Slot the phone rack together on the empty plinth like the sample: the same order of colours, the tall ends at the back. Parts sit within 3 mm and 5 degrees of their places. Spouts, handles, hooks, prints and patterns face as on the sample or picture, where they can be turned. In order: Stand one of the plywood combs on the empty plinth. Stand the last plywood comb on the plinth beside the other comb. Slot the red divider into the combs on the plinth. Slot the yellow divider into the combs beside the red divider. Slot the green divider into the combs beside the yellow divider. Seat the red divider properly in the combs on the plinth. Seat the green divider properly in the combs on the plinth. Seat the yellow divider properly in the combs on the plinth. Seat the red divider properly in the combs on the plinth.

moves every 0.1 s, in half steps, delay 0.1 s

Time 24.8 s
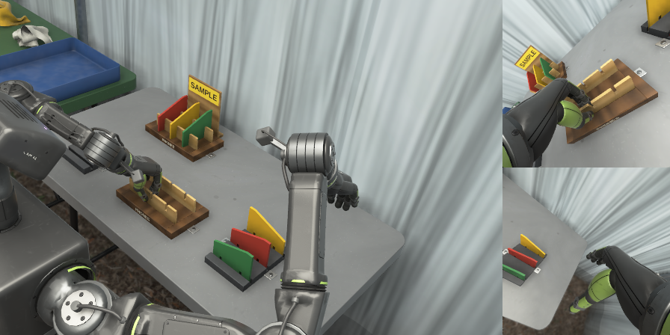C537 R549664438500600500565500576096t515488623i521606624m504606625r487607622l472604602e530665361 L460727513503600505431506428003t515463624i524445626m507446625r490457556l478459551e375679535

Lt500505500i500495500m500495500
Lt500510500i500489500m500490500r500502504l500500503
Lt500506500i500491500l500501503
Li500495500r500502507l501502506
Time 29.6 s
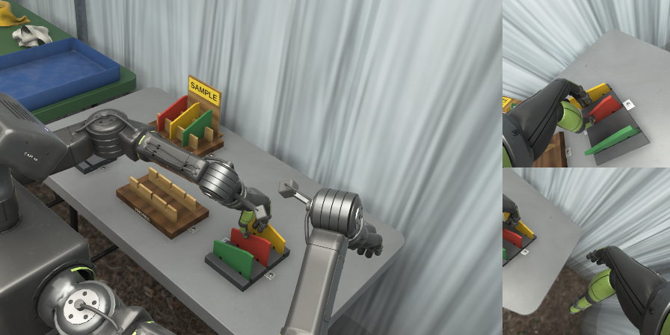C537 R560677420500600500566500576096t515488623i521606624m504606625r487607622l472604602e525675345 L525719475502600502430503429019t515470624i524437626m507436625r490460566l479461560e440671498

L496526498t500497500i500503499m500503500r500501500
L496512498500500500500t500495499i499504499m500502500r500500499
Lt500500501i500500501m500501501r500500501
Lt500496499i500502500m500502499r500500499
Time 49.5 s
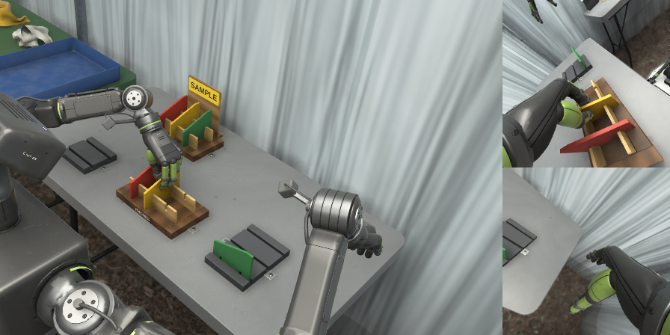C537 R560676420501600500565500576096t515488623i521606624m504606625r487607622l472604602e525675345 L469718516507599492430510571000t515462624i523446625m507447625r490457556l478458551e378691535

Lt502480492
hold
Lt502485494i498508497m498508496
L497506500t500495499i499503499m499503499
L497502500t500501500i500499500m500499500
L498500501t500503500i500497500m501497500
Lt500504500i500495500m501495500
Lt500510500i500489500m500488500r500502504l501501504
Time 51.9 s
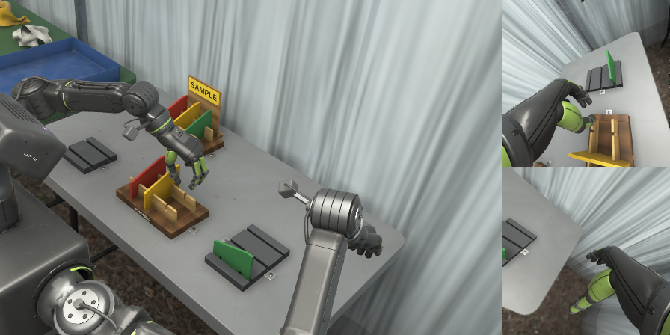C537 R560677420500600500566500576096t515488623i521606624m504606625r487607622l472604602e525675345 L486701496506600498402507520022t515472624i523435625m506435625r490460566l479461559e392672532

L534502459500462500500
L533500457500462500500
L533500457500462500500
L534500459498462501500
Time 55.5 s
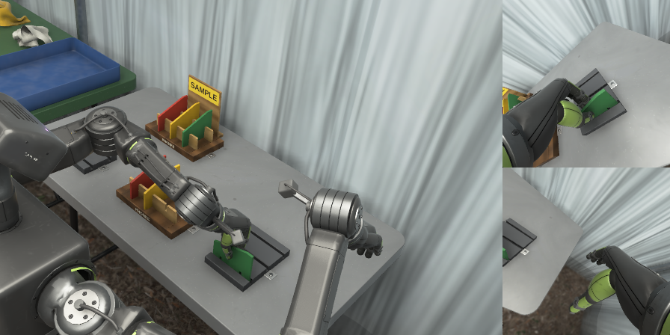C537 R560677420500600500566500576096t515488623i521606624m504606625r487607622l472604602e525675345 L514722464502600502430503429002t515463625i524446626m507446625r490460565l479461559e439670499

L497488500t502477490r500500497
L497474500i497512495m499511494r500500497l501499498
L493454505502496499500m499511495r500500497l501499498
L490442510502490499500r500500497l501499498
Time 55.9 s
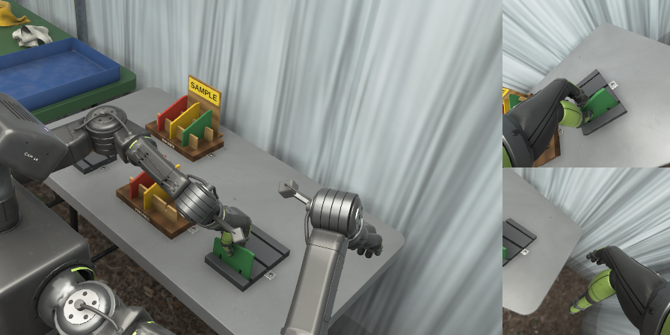C537 R560677420500600500566500576096t515488623i521606624m504606625r487607622l472604602e525675345 L514719464502600502430503428000t515461624i523446625m506446625r490460561l479460555e438667499

L482446520500480500500r500499497l500500498
L473458531500470500500e493470497
L469470536500464500500r500499498l500500498e489462498
L468478537500462500500e490466497
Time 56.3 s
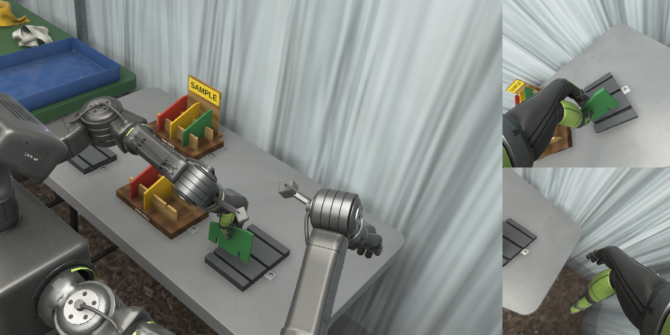C537 R560677420500600500565500576096t515488623i521606624m504606625r487607622l472604602e525675345 L510708469502600503444504417000t515461624i523446625m507446625r490459558l479460553e436660499

L468484537500462500500e493480500
L468488537500462500500r499499499l500499499e494488502
L468490537500462500500e490478500
L469490536500462500500e490474497
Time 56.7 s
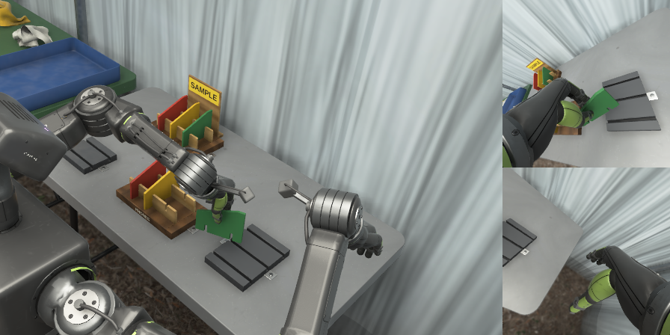C537 R560677420500600500566500576096t515488623i521606624m504606625r487607622l472604602e525675345 L503706478501600503473503404000t515461624i523446625m507446625r490458557l478459551e434656500

L469490536500462500500r500499499e494486499
L468492535500464500500e495496503
L468492537501464502500
L468490537501462502500
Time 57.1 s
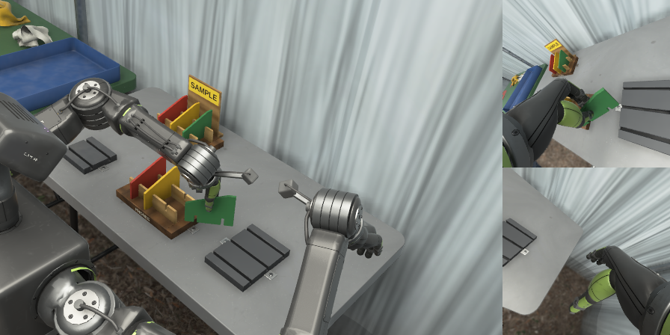C537 R560677420500600500566500576096t515488623i521606624m504606625r487607622l472604602e525675345 L497704485500600503497503400000t515461624i523446625m507446625r490457556l478458551e432654501

L469490536500462500500
L468492535500462500500e491490504
L468492537500462500500e488478501
L468490537500464500500e486472498
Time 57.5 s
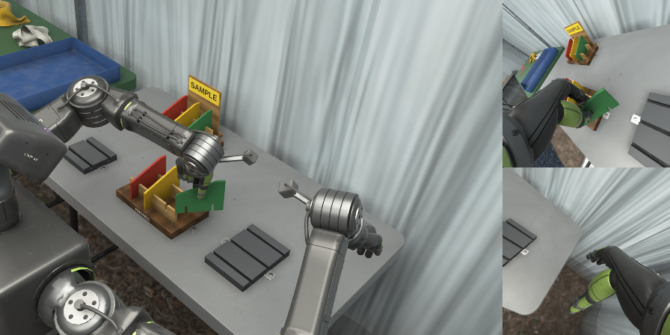C537 R560677420500600500565500576096t515488623i521606624m504606625r487607622l472604602e525675345 L491703493499600504526504404000t515461624i523446625m507446625r490457556l478458551e429652503

L466490536500464500500e488474496
L466492536500462500500e488476496
L468496537500462500500e490482500
L469500536498464501500e491488501
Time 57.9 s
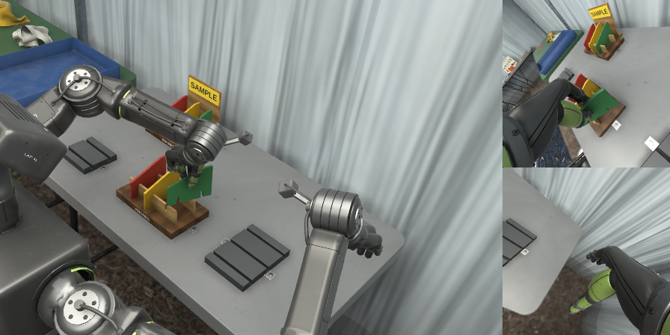C537 R560676420500600500565500576096t515488623i521606624m504606625r487607622l472604602e525675345 L485701501498600503552504415000t515461624i523446625m507446625r490457556l478458551e426646503

L473504531498468501500e494494502
L477510526500474500500e496500505
L483514517501482502500
L489516508501490502500
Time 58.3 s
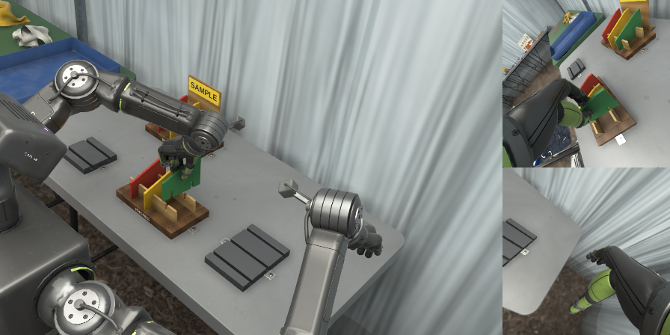C537 R560677420500600500566500576096t515488623i521606624m504606625r487607622l472604602e525675345 L480703508497600502570504428000t515461624i523446625m507446625r490457556l478458551e425646505

hold
hold
hold
L497498500
hold
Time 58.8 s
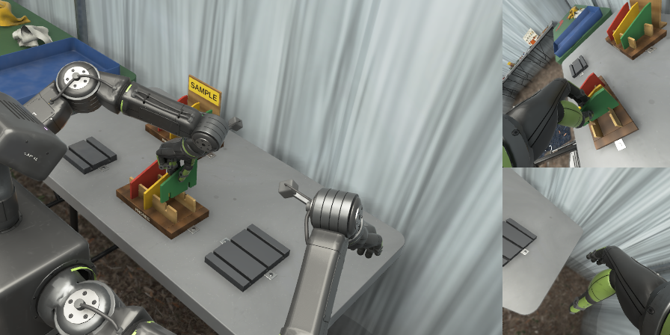C537 R560677420500600500566500576096t515488623i521606624m504606625r487607622l472604602e525675345 L479705508496600503572505430000t515461624i523446625m507446625r490457556l478458551e425647505

L499502498
L499506496503500500500m498512494
L498508494
L498508494503500500500
L498508497501500502500
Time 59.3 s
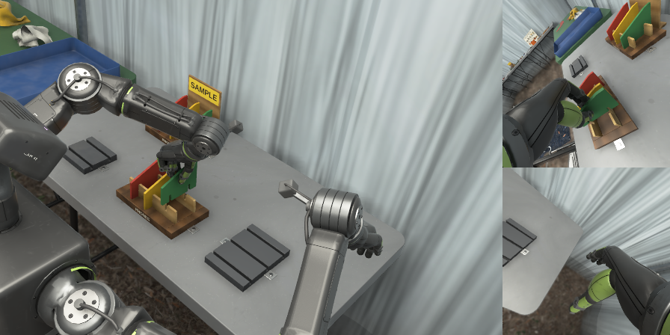C537 R560677420500600500566500576096t515488623i521606624m504606625r487607622l472604602e525675345 L479707508496600505572506430000t515462624i523446625m505447625r490457556l478458551e426648504

L496508498
L493506497498498501500
L492502496
L492502496497500502500
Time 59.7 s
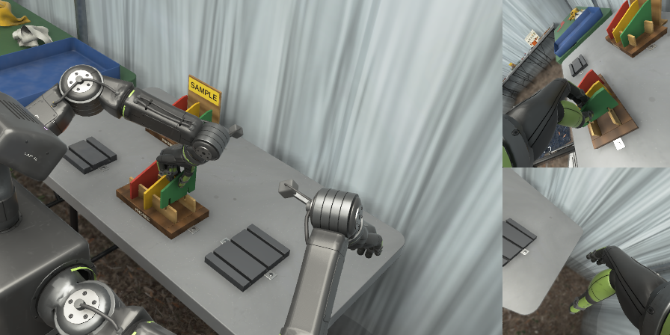C537 R560677420500600500566500576096t515488623i521606624m504606625r487607622l472604602e525675345 L479708507495600504572507431000t515462624i523446625m505447625r490457556l478458551e426649505

L494504495
L497510495497500502500
L498516497497500502500
L496516498
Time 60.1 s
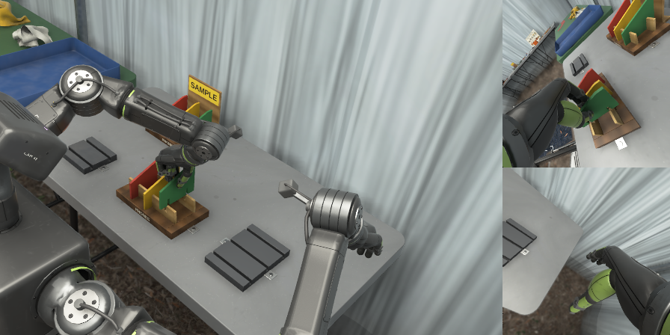C537 R560677420500600500565500576096t515488623i521606624m504606625r487607622l472604602e525675345 L478709506493600502572506431000t515461624i523446625m505447625r490457556l478458551e427650505

L497506500
hold
hold
L497502500t501489496i499506498m500505497
L498500501t499500500i500501500m500501500
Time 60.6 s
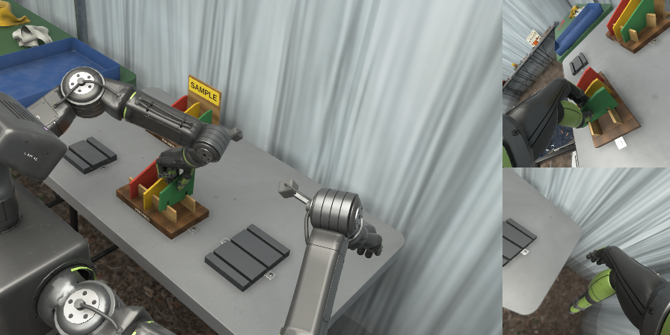C537 R560677420500600500565500576096t515488623i521606624m504606625r487607622l472604602e525675345 L478710507493600502572506431000t515461624i523446626m505447625r490457556l478458551e427650505

Lt500502500i500498500m500498500
Lt500504500i500496500m500496500
Lt500509500i500492500m500489500r500501502l500501501
Li500490500m500490500r500503503l500501504
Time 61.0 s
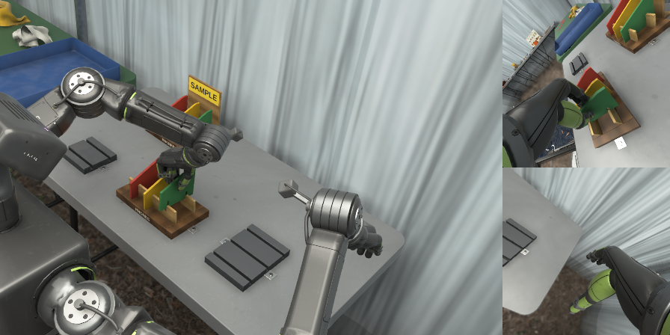C537 R560677420500600500566500576096t515488623i521606624m504606625r487607622l472604602e525675345 L478710507493600502572506431008t515465624i523442626m505443625r490457556l478458551e427650505

L497496500t500505500i500494500m501493500r500502506l500501503
Lm501498500r500501504l501501505
Lr500500503l500500503
Lr500500502l500500503
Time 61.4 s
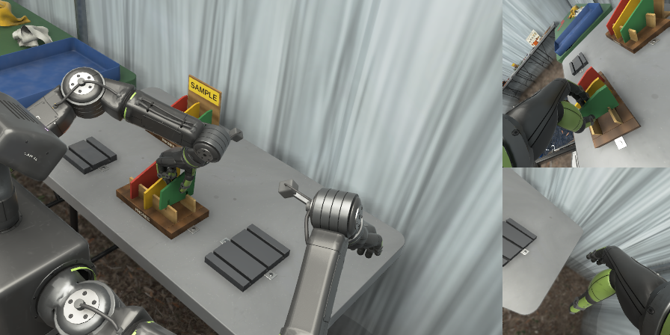C537 R560677420500600500566500576096t515488623i521606624m504606625r487607622l472604602e525675345 L478710507493600502572506431022t515472624i523435626m506434625r490460562l478460556e427650505

L496498498r500500502
L490498492497500500500r500500502
L484498487496502501500r500500502l501500501
L481496487494502499500r500500502e488484501
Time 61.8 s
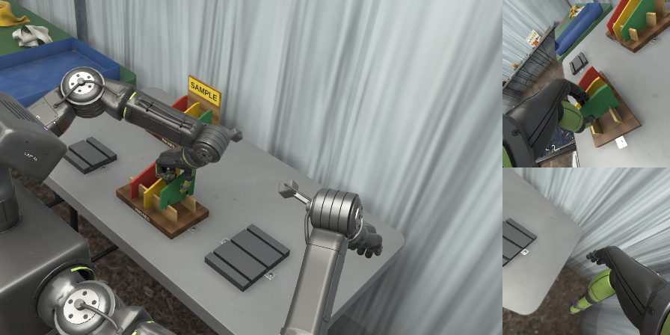C537 R560677420500600500565500576096t515488623i521606624m504606625r487607622l472604602e525675345 L477710506493600501572506430022t515472624i523435626m506435625r490460564l478460558e426650506

L481496487494500499500e489482498
L486496490l500501501
hold
hold
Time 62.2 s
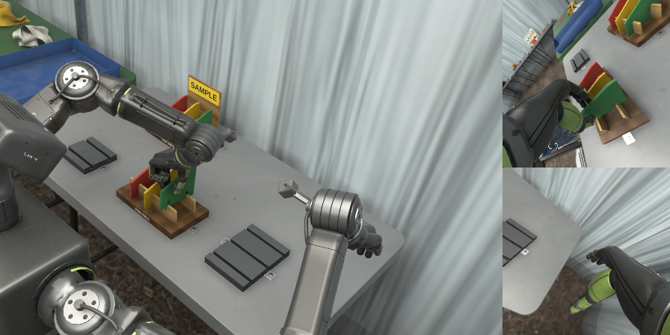C537 R560677420500600500565500576096t515488623i521606624m504606625r487607622l472604602e525675345 L474710503493600498571504430022t515472624i523435626m506435625r490460566l479461559e424647506

Lt500495500i500506500m500505500
hold
Li500507499m500505500
Lt500496500i500507499m500505500
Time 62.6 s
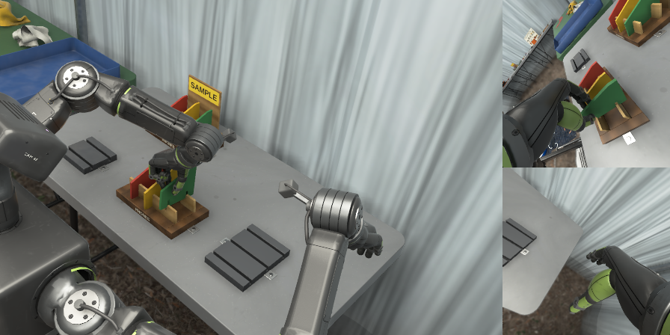C537 R560677420500600500565500576096t515488623i521606624m504606625r487607622l472604602e525675345 L474710503493600498571504430014t515468624i523440626m506439625r490460566l478461560e424647506

Lt500496500m500505500
Lt500496500i500504500m500505500
Lt499500500i500504500m500505500
Lt500501500i500499500m500505500
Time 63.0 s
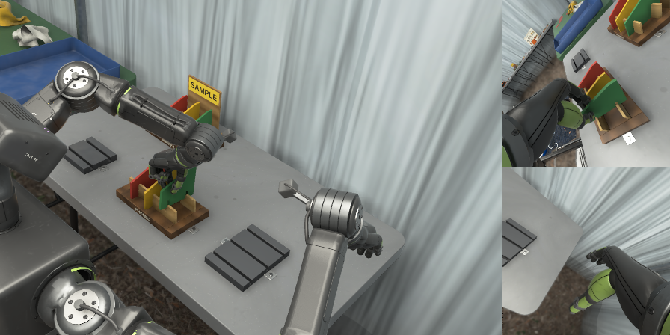C537 R560677420500600500565500576096t515488623i521606624m504606625r487607622l472604602e525675345 L474710503493600498571504430005t515465625i524445626m506445625r490460566l478461560e424647506

Lt500494498i499502499m500501499
Lt502484495i499505498m500504497r500499498l501500498
Lt502477492i498510496m499507495r500500497
Lt502478491i498511495m499509495r500500497l501500497
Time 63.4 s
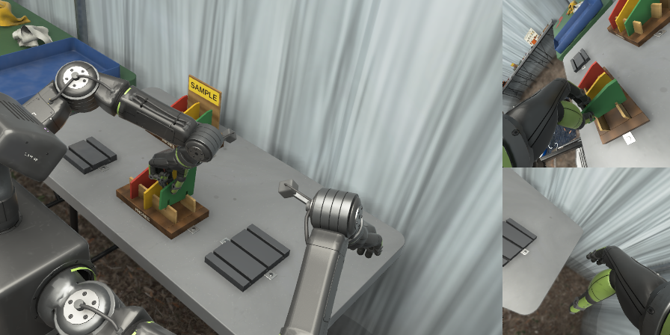C537 R560677420500600500565500576096t515488623i521606624m504606625r487607622l472604602e525675345 L475710503493600498571504430002t515463624i524446625m506447625r490460565l479461559e424647506

Li497512495m499510495r500500497
Lr500500497l501500497
L497498500t502479492r500500497
Lr500500497l500500498
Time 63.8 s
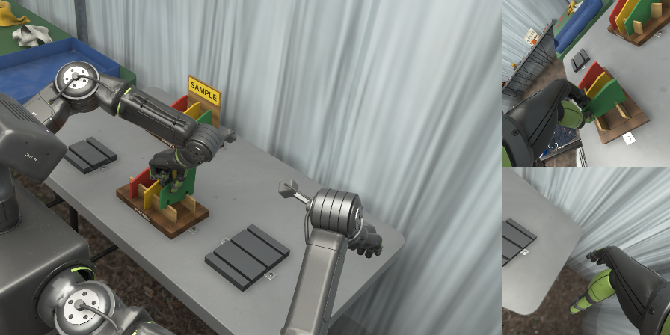C537 R560677420500600500566500576096t515488623i521606624m504606625r487607622l472604602e525675345 L475710503493600498571504430001t515462624i523446625m506447625r490460560l479461555e424647506

Lr500499497l500500498
hold
Lr500499498l500499498
hold
L494502499502502496500e498492497
